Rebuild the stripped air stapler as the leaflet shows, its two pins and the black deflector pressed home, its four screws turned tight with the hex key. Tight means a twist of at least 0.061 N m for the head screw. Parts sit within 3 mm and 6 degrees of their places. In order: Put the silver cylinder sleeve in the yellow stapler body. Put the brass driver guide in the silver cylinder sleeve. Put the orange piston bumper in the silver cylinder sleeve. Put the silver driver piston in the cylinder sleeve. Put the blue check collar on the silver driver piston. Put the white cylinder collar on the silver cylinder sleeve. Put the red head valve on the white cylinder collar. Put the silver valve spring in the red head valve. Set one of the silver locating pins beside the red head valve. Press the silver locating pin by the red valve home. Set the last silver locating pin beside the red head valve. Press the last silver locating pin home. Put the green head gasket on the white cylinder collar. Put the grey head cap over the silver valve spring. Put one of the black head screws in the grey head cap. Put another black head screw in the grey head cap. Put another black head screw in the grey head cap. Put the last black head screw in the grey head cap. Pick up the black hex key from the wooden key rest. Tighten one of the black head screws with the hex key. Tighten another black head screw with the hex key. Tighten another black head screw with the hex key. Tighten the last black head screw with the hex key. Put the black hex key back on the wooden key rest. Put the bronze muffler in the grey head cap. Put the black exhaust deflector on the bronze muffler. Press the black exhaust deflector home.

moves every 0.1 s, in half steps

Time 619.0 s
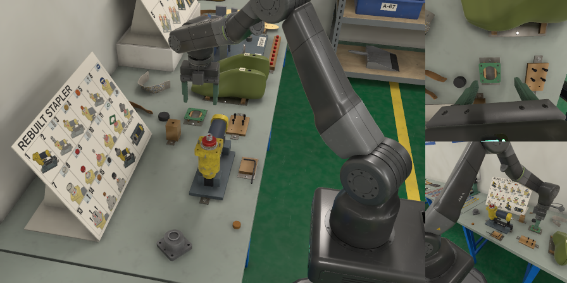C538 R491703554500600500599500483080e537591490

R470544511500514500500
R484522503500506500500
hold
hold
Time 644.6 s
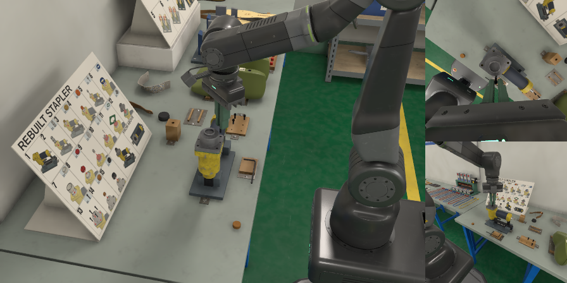C538 R507669480500600500446500584007e578563444

hold
hold
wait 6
R502506500
R502512500
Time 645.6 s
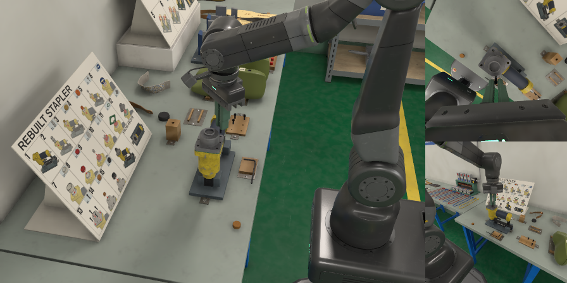C538 R507670480500600500446500584007e578563444

R500512500
R500512500
R500514500
R502514500
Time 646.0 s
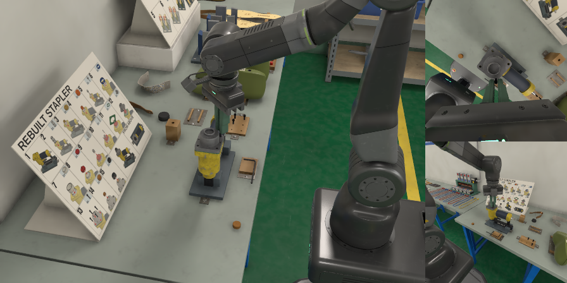C538 R507673480500600500446500584007e576564445

R502514500
R500514500
R500508500
hold
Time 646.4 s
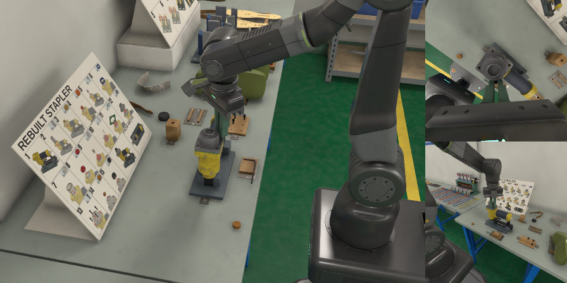C538 R507676480500600500446500584007e574564445

hold
R502500500500500500510
R502500500500500500509
hold
hold
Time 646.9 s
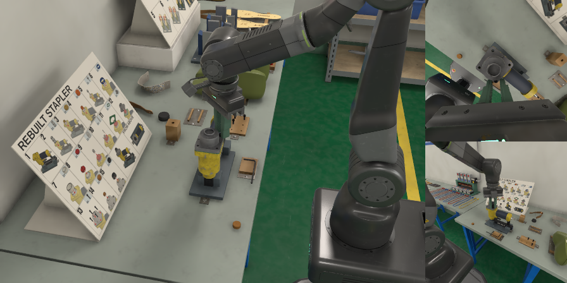C538 R507676480500600500446500584016e574564445

hold
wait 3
R500484502
R502470510
R507474533500498500500
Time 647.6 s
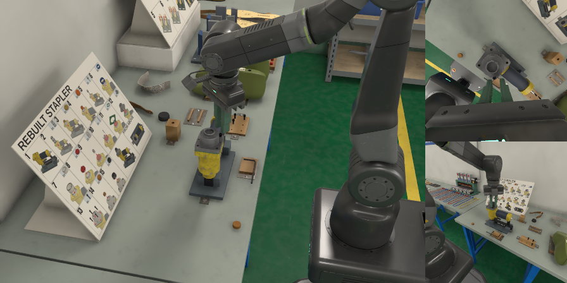C538 R507672481500600500446500584016e576564445

R511484559
R512494581500498500500
R515502595500498500500
R515510599500496500500
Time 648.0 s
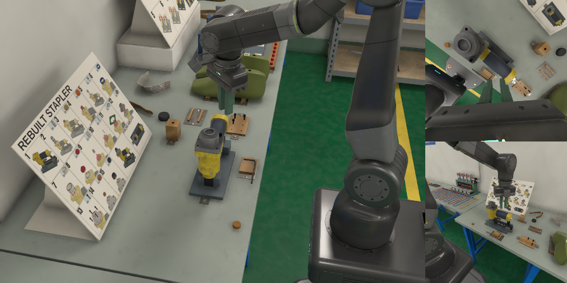C538 R510671498500600499445500583016e573564450

R517516597502496500500
R517522597502496500500
R517528595502496500500
R516538591502496500500
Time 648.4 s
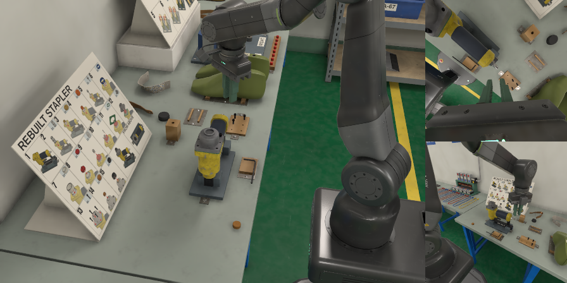C538 R514677522500600500442500581016e565568461

R515546587502496500500
R513556579502496500500
R511566569
R510576553500498500500
